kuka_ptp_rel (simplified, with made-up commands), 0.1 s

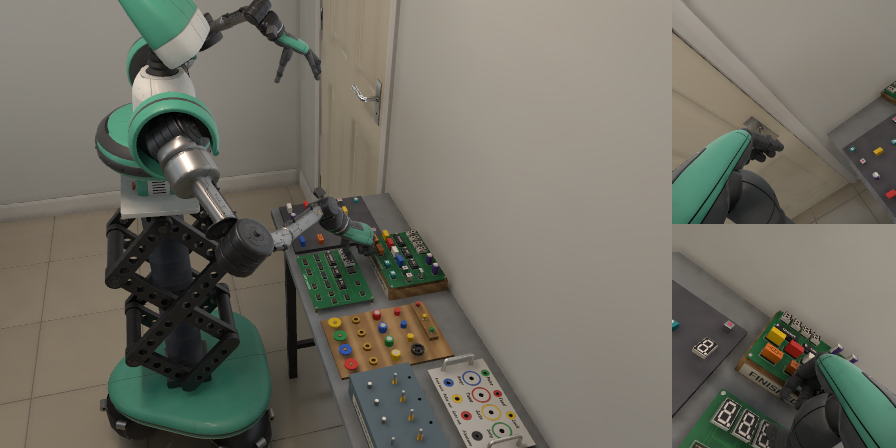R joints 39 60 -66 111 23 -51 66, 475 -207 38, 4 7 -100, 100 1 4, 19, tips 14 23 124, 15 71 125, 7 43 74, -10 40 66, -22 39 59. L joints 84 68 -50 134 74 -97 59, 400 201 390, 0 0 -100, -100 0 0, 96, tips 15 12 123, 21 -106 124, 4 -106 125, -13 -107 122, -28 -104 102. Torso joints 299. Base. Camera 30 -1479 1119, 23 77 -59, 96 -27 2

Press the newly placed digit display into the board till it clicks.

R: PTP_REL {A1 0.00, A2 -0.06, A3 0.02, A4 -0.07, A5 0.03, A6 0.00, A7 -0.05}
R: GRIP(18.9)
L: PTP_REL {A1 -0.02, A2 -0.01, A3 -0.03, A4 -0.06, A5 -0.03, A6 0.03, A7 -0.04}
